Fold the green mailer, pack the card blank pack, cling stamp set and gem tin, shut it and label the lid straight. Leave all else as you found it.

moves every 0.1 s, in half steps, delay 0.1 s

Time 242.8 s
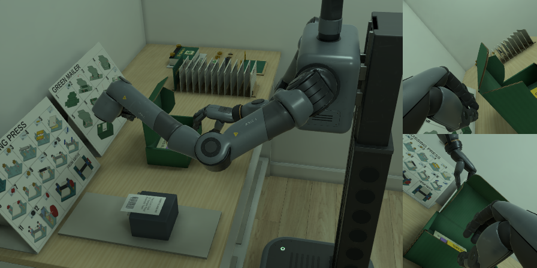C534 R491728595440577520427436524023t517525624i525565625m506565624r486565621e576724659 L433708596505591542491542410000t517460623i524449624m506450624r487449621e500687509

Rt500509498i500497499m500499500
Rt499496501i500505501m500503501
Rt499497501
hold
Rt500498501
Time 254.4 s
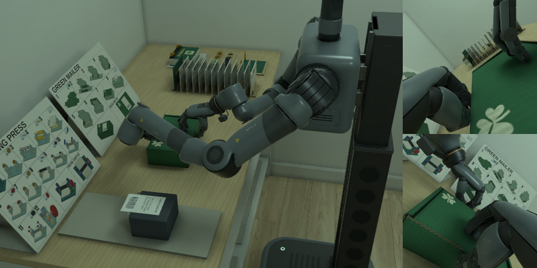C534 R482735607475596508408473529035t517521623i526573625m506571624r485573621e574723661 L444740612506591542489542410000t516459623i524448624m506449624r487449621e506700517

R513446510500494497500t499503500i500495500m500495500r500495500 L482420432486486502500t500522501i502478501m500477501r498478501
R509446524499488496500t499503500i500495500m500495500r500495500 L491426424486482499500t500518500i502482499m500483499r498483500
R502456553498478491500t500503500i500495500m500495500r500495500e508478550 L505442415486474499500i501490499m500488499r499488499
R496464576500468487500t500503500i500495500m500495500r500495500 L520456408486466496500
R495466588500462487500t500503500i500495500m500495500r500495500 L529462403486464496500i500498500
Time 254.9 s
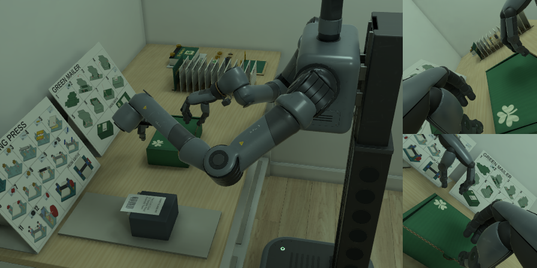C534 R484723615479598504404479517021t517526623i525564625m506564624r486564621e576719670 L442722590499595530507530405040t516482623i526425625m506426624r485425621e510692493

R495468585498460488500t500503500i500495500m500495500r500495500 L529462403486464496500m500499500
R497482568498454491500t500504500i500495500m500495500r500495500 L529462403485464494500
R495498551499448496500t500504500i500495500m500495500r500495500 L526466403485462494500e553444420
R495508541502446499500t500504500i500495500m500495500r500495500 L514474402485460492500e550444432
R496508539500446500500t500504500i499495500m500495500r500495500 L502480402485456489500
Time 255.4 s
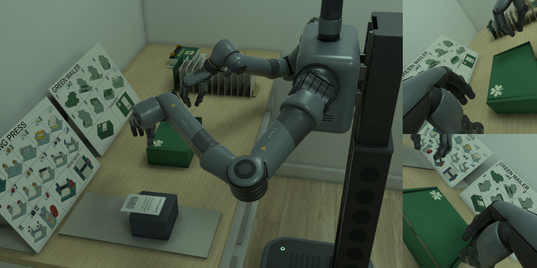C534 R483718632487599497403487480010t517531623i524558625m506556625r486557621e583711683 L448713566494598517537518409042t516483623i526424625m506424625r485424621e521683474

R495508541500446500500t500504500i500495500m500496500r500495500 L486492405486452486500
R495508541500446500500t500504500r500497500 L474500407487450485500
R495508538497448500500t500504501 L467502408487448485500
R495506535496452501500t500504501 L464502407487448485500
R499506530494460502500t500505500 L466502409487448485500
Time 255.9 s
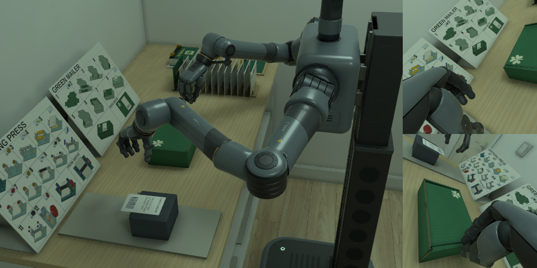C534 R482720644490599490427486433000t517537624i524551625m506551625r487552621e585699693 L443710538503600503577500437042t516483623i526424625m506424625r485424621e529671464

R498506525493464504500t500506498i500497499m500499499 L466502409486448483500
R498508523491468505500t501514495i499492497m500496498 L465504412486450483500
R498510523492470506500t502518492i499489495m500495497 L466512422486454477500
R496508524492470506500t502514495i499492497m500497499 L470542452485472463500
R498508523493470504500t501504499i500497499m500499500 L478564487486492452500
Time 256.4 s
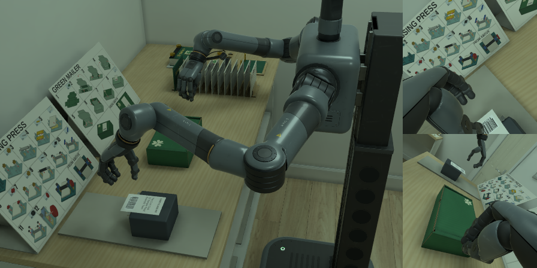C534 R482722650489597481452478415000t516542623i524551625m506550624r487552621e581698693 L435712515522598496595478478042t516483623i526424625m506424625r485424621e523670468

R497506515496480501500t501501499i500498499m500500501 L488550507490502464500
Rt501501499i500498499m500500499
R503498500500500500500m500500499
hold
Rm500499500
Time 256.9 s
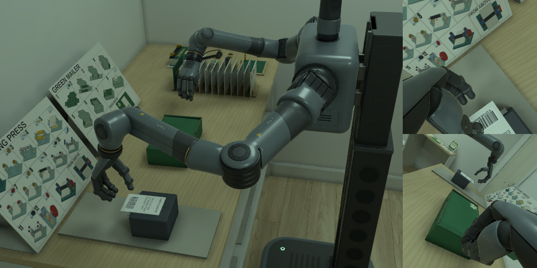C534 R481722653490597476462474411000t516540623i524552625m506551624r487552621e579698692 L433720515541591491588458480042t516483623i526424625m506424625r485424621e516673475

Rm500499500
R497504500
R497502500 L498502501
hold
R500500500
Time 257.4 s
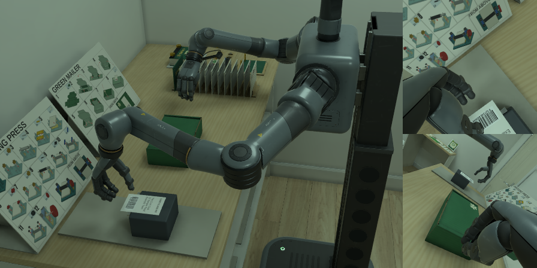C534 R481723652490597476462475411000t516540623i524552625m506550624r487552621e579698692 L433720515541591491588458480042t516483623i526424625m506424625r485424621e516673475

hold
hold
L507522499
L512542498
L515554496
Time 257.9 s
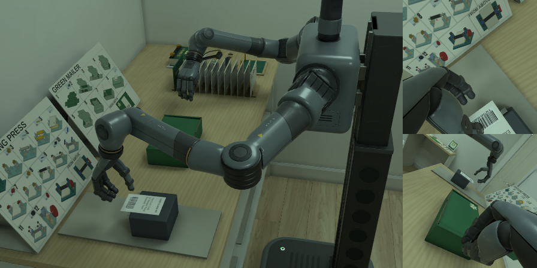C534 R481723653490597476462475411000t516540623i524552625m506550624r487552621e579698692 L434724515541591491588458480042t516483623i526424625m506424625r485424621e517675474

L515548496500498500500
L520530496
L526508497
L530496493
L529496494
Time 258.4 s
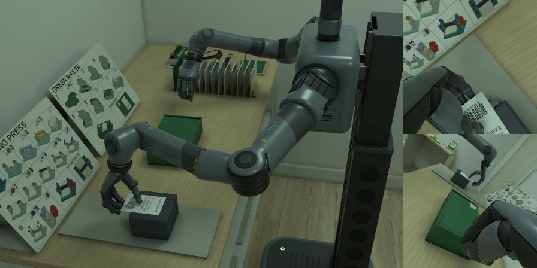C534 R481723652490597476462475411000t516540623i524551625m506550624r487552621e579698692 L439731514541591491589458481042t516483623i526424625m506424625r485424621e522676470

L517498496
hold
hold
Rt501503499i500497499
hold
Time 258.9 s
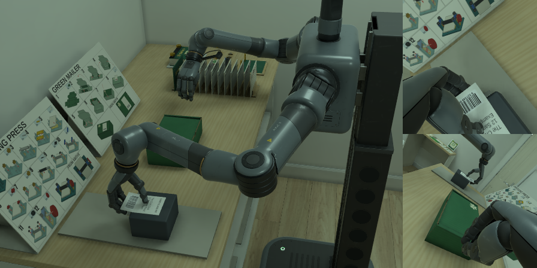C534 R481723652490597477462475411000t516540623i524551625m506550624r487552621e579698692 L442731513541591491589458481042t516483623i526424625m506424625r485424621e523675469

L502498499
L503498497
Ri500498499
hold
hold
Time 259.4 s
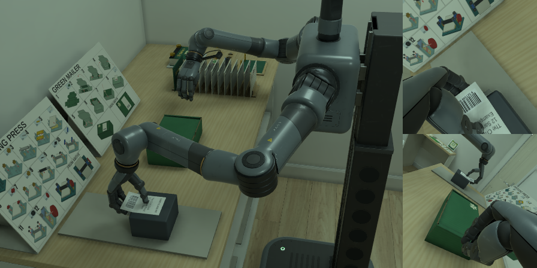C534 R481723652490597477462475411000t516540623i524551625m506550624r487552621e579698692 L442731513541591491589458481042t516483623i526424625m506424625r485424621e524675469

L497496503t501495500i500505500m500505500r500505500
L494492502500502500500
L496490501t500495500i500505500m500505500r500505500
L496490501t500496500i500505500m500505500r500505500
L497490500t500497500i500505500m500505500r500505500
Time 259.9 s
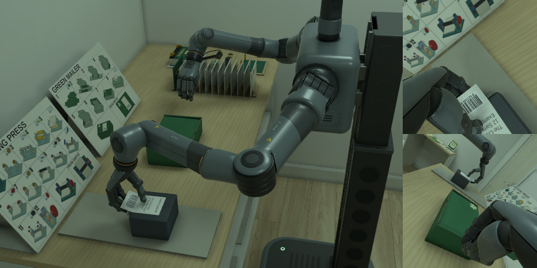C534 R481723652490597477462475411000t516540623i524551624m506550624r487552621e579698692 L442729513541591491588458480032t517478623i526430625m506430625r485430621e523675469

L498490501t500497500i500505500m500505500r500505500
L497490500t500496500i500505500m500505500r500505500
L497490500t500496500i500505500m500505500r500505500
L497490500t500496500i500505500m500505500r500505500
L498490501t500496500i499505500m500505500r500505500
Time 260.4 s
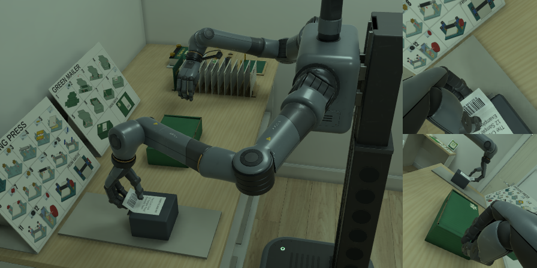C534 R481723652490597477462475411000t516540623i524551624m506550624r487552621e579698692 L441727513541591491588458480019t517473623i525437625m506438625r486438621e522674470

L498494501t500496500i499505500m500505500r500505500
L496500501t500496500i499506500m500505500r500505500
L496504501t500496500i499506500m500505500r500505500
L496504501t500495500i499506500m500505500r500505500
Lt500495500m500504500r500504500
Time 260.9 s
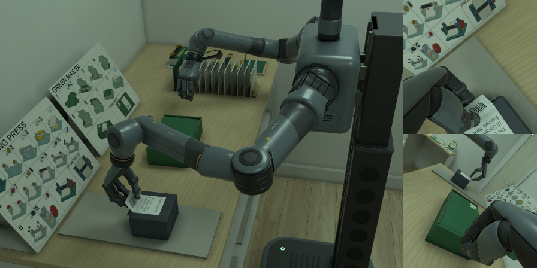C534 R481723652490597477462475411000t516540623i524551624m506550624r487552621e579698692 L440726513541591491588458480003t517466624i524446625m506446625r487446621e521674470

L498500501t500495500
Lt500495500
Lt500498499i500504499m500501499r500504500
Lt501494498i499506498m500503499
Lt501490496i499508497m500505498
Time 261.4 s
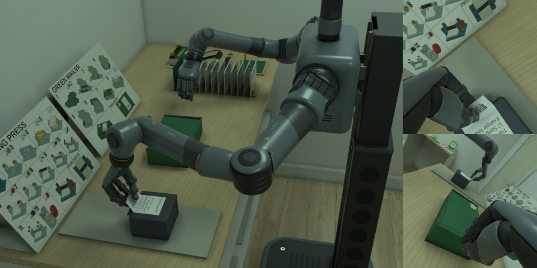C534 R481723652490597477462475411000t516540623i524551624m506550624r487552621e579698692 L440726513541591491588458480000t517463624i524449625m506448625r487450621e521674470

L503498500t501488496i499508497m500503498
L504486499t501488496i499508497m500503498r500501500
L509472498
L510460497m500504499
L510454497
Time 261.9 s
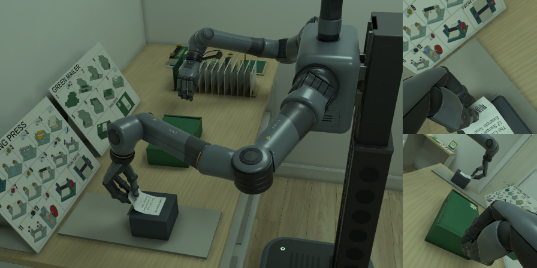C534 R481723652490597477462475411000t516540623i524551624m506550624r487552621e579698692 L441722513541591491588458480000t517462623i524450625m506449624r487452621e522672469

L510440497e507468489
L513428497
L513420497
L513426497
L509454498
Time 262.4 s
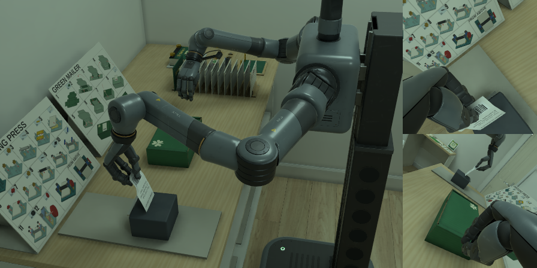C534 R481723652490597477462475411000t516540623i524551624m506550624r487552621e579698692 L444705512541591491589458480000t517462623i524450625m506449625r487452621e523665467

L503484500
hold
hold
L500500500
hold
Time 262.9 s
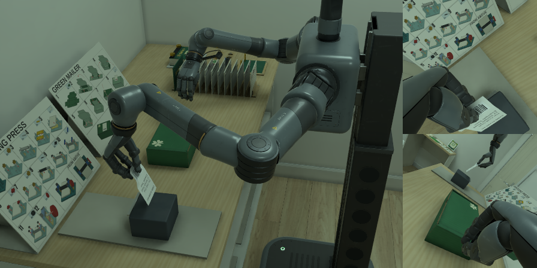C534 R481723652490597477462475411000t516540623i524551624m506550624r487552621e579698692 L445701512541591491588458480000t517462623i524450625m506449625r487453621e523663467

Rt500502499 L501498523501500504500
L500496565502500509500
R500500500 L501496598502500512500
L502496608502500514500
L502496608503500516500
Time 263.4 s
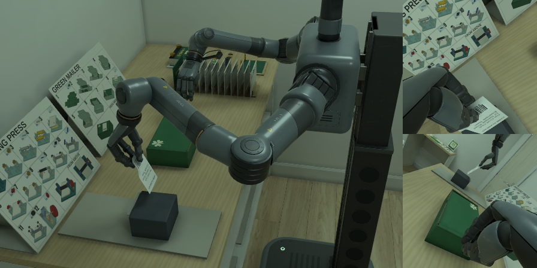C534 R481723652490597477462475411000t516540623i524551624m506550624r487552621e579698692 L445700530534594492592465480000t517462623i524450625m506449625r487453621e518667471

L502496608504500515500
Rt501503500 L506498607505500512500
L512500605502500509500
L518502605
L520506605
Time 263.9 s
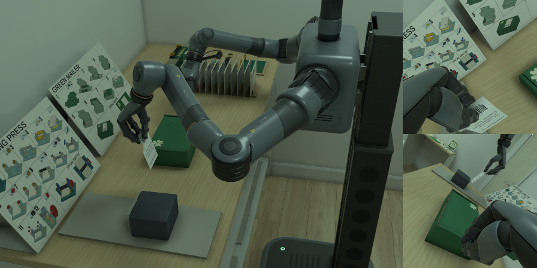C534 R481723652490597477462475411000t516540623i524551624m506550624r487552621e579698692 L447700559525597494594474479000t517462623i524450625m506449625r487453621e507673484

R502498499 L522508604e460510562
L522506604
R500498500498500501500 L524506600502500499500
L528510596501500494500t503488496m500504497
L530514589498500491500
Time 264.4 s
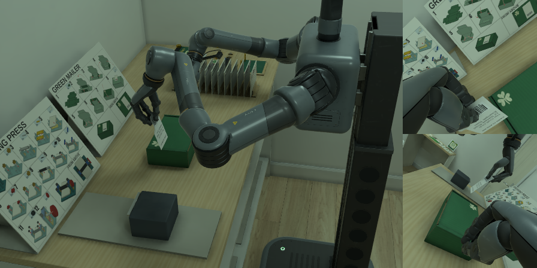C534 R481722652490597476462474411000t516540623i524551624m506550624r487552621e579698692 L453703586527596494594472480000t517462623i524450625m506449625r487453621e498676503

R502500499 L534516584497500487500
L537518579497500484500
L539520577497500484500
L539518577497500484500
R500500500500498500500 L539518577497500484500
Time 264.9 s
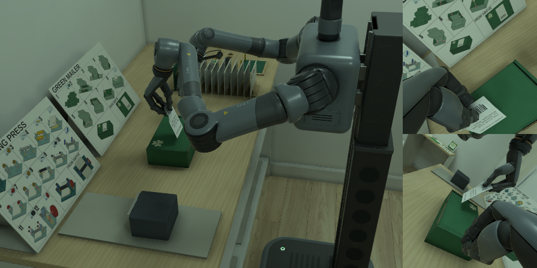C534 R481722652490597476462474411000t516540623i524551624m506550624r487552621e579698692 L463707606539592491590460481000t517462623i524450625m506449624r487453621e494677519

L530514561498502486500
L514508530
hold
hold
R502498499
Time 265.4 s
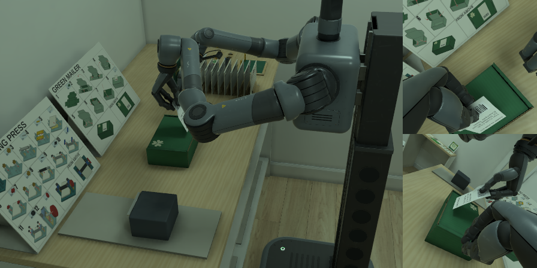C534 R481723652490597476463474411000t516540623i524551624m506550624r487552621e579698692 L468709616546588489586453480000t517462623i524450625m506449624r487453621e494678531

hold
hold
R503498500
R504498499
hold
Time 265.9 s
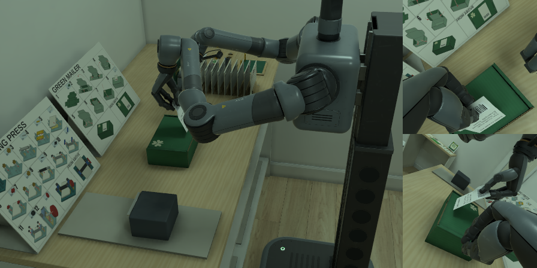C534 R481722652490597476463474411000t516540623i524551624m506550624r487552621e579698692 L468709615546588490586453480000t517462623i524450625m506449624r487453621e494678531

hold
hold
L496512498500498500500
L491524495502496499500
L491530495
L492530499e501502494
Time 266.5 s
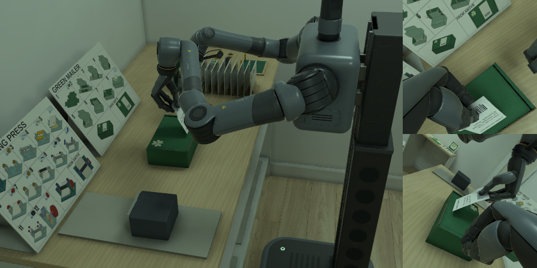C534 R482722652490597476463474411000t516540623i524551624m506550624r487552621e579698692 L467713615546588491586453482000t517462623i524450625m506449624r487453621e495680530

L491528502t502488496m500503499e502502499
L488524502
L485522504
R500500500 L483522504
L481522503
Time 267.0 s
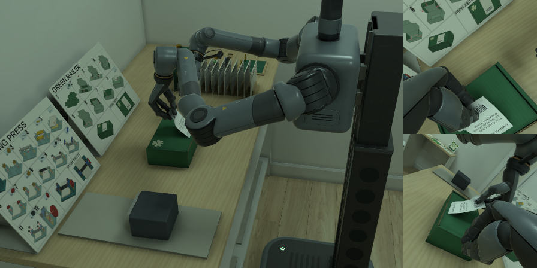C534 R482722652490597476463474411000t516540623i524551624m506550624r487552621e579698692 L463719616547588491586452482000t517462623i524450625m506449625r487453621e495680531

L483522504
L484522503
L487524503
Ri500498500 L491522502
L496520501
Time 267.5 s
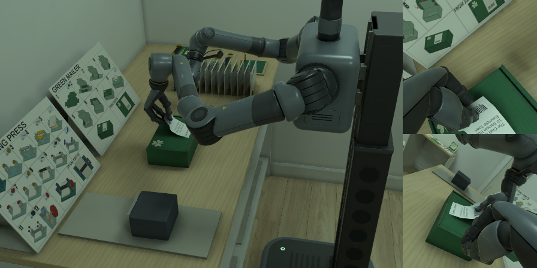C534 R482722652490597476463474411000t516540623i524551624m506550624r487552621e579698692 L459725616547588491586453482000t517462623i524450625m506449625r487453621e495681533

Ri500498499 L496518501
L496516501
L497510500
hold
hold
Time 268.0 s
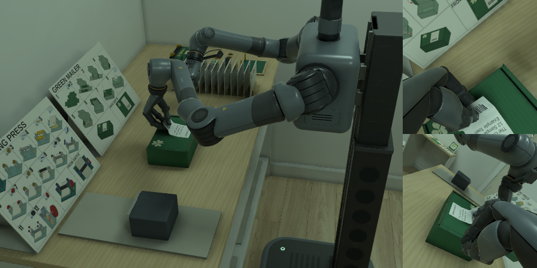C534 R482722652490597476463474411000t516540623i524552625m506550624r487552621e579698692 L458730617546588491586453482000t517462623i524450625m506449625r487453621e496683534

hold
R503504472493502514500
R504508445485504526500
R506508432482504531500
R506506435482504531500
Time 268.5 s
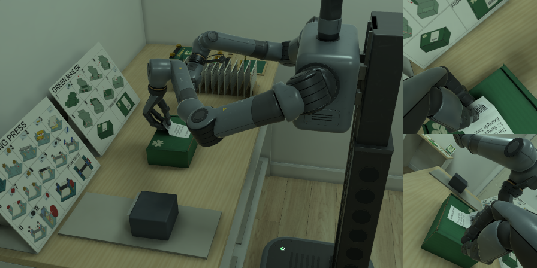C534 R481723645478593470465464414000t516541623i524552625m506550624r487551621e585704689 L458730617546588491586453482000t517462623i524450625m506449625r487453621e496683534

R506508435482504531500
R503510435483504530500t501503499i500497499
R496512436489504517500
R490516438495502507500
R487514438
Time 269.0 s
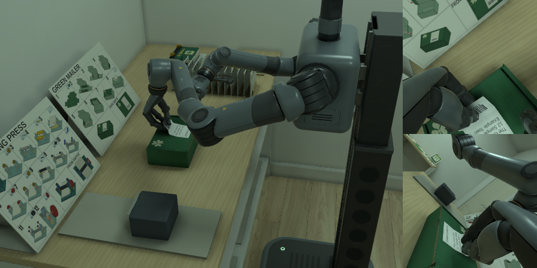C534 R481725629457581460472446420000t517541623i524552625m506550624r487551621e592713681 L458730617546588491586453482000t517462623i524450625m506449625r487453621e496683534

R487516441
R492520460
R497524481
R502518496
hold
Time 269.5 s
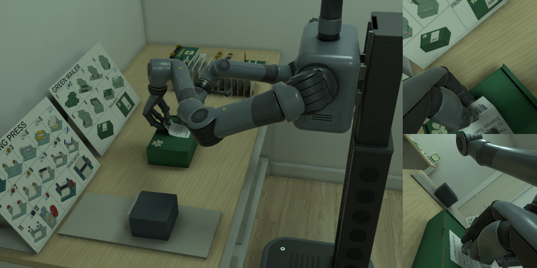C534 R478731616457581459473446421000t517541623i524552625m506550624r487551621e589716677 L458730617546588491586453482000t517462623i524450625m506449625r487453621e496683534

hold
hold
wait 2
R500504500
R500508500i500498499
R500510500t500502499
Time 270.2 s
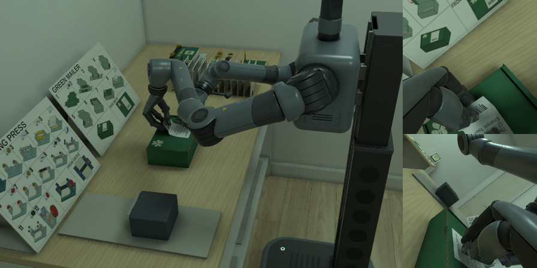C534 R478732617457581459473445421000t517541623i524552625m506550624r487551621e589717676 L458730617546588491586453482000t517462623i524450625m506449625r487453621e496683534

R500510500
R500500500t501508497i499494498m500498499
Rt503522490i499485494m500493497
Rt506534480i498478489m500489494
Rt506535479i498478488m500489494
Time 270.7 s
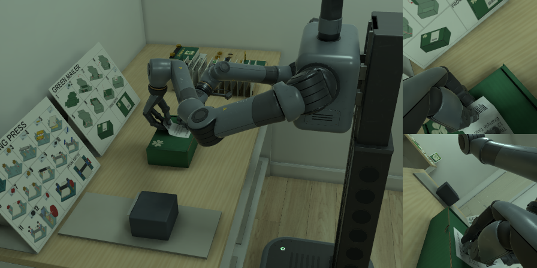C534 R478732617457581459473445421000t516543622i524551624m506550624r487551621e589717676 L458730617546588491586453482000t517462623i524450625m506449625r487453621e496683534

Rt506533479
Rt506531480i498480489m500490494
Rt506527482i499482490m500491495 Lt501491497i500506498
R499502498t504520487i499486493m500493496 Lt500497499i500502499m500501499
R500506500t503513492i499490496m500495498 L500498500t500501500i500499500m500499500
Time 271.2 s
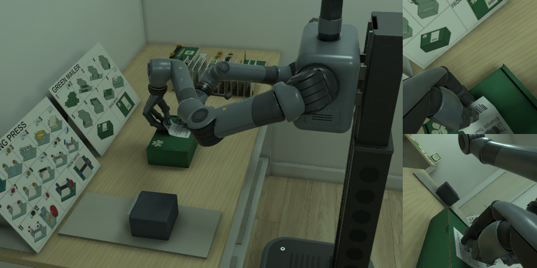C534 R478732617457581459473445421000t515546620i524551624m506551624r487551621e589717676 L458730617546588491586453482000t517462623i524450625m506449625r487453621e496683534

R500510500t501506496i500495498m500498499 Lt500501500i500498500r500498500
R500510500t500499499i500500501m500501500 Lt500501500i501493502m500498501r500497500
R500510500t499495501i500502501m500502501 Lt500501499m500497500r500497500
R500514500 L497498500t500504500i501490501m500493500r499494500
R502516499t501506497i499493497m500497499 Lt500508500i502484498m500489499r499490500
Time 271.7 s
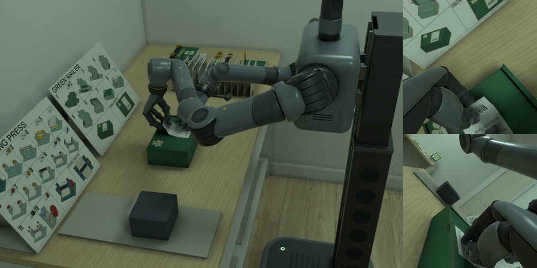C534 R478734617456580459473445421000t515544619i524553626m506552625r487551621e589717676 L458729617546588491586453482001t517464623i524448625m506447625r487450621e496683534

R502518499t504520490i499484492m500492496 Lt500506500i502484497m500491500
R500518497t504518493i499482493m500490496r500496500 L488498502t500502500i501486497m500495500r499491500
R500518500t503513496i499485495m500491497 L483500504i500498500
Rt503507498i499488496m500492497 L477500506i500504502
Rt502503500i499491497m500494498 L474500506r500498500
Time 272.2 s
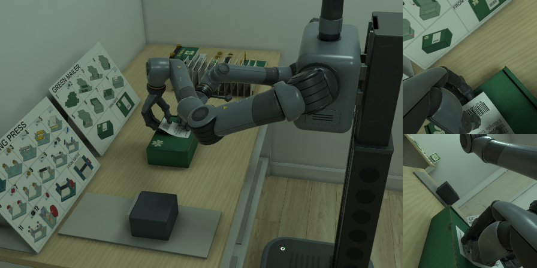C534 R478734617456580459473444421000t515547619i524552625m506553626r487549621e589717676 L457729617546588491586453482021t517471623i526431623m506436625r486437621e496682535

Rt502498502i500494498m500495498 L470500507
L467502507
L465500508
Rt503498502 L467500507
Rt503499502m500494497 L478500505
